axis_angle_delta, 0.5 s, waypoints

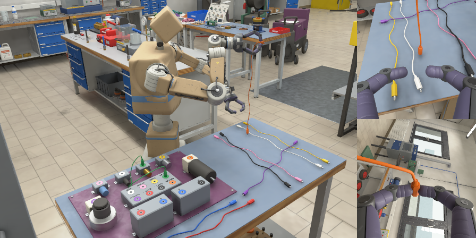R 545 -104 526, 100 6 0, -1 17 99, 7, tips 0 -13 131, 0 10 130. L 457 13 90, 43 -75 -50, -87 -50 0, 26, tips 0 21 130, 0 -21 130. Base. Camera 272 -1722 906, -9 89 -44, 100 8 -4

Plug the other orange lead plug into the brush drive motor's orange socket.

right position: 0.0 0.0 0.0; gripper: 0.0; thumb: 0.0 2.3 -1.9; index: 0.0 -3.3 -3.3
left position: -0.1 0.1 0.0; rotation: 0.49 -0.12 -0.86 1.0; thumb: 0.0 0.0 0.0; index: 0.0 0.0 0.0
base: 0.0 0.0 0.0
